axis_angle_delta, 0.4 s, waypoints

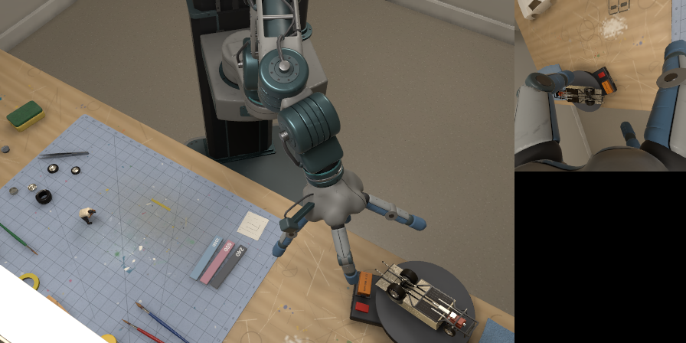R 658 49 987, 35 25 -90, -92 27 -29, 121, tips 0 -70 158, 124 0 138, 0 70 158, -124 0 138. Camera 1000 -190 1758, -56 13 -82, 22 97 0

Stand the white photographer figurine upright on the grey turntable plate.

position: -4.0 -7.2 -1.2; rotation: -0.02 0.24 -0.97 37.3; gripper: 8.9; thumb: 0.0 1.8 0.0; index: 0.0 0.0 0.0; middle: 0.0 -1.8 0.0; ring: 0.1 0.0 0.1
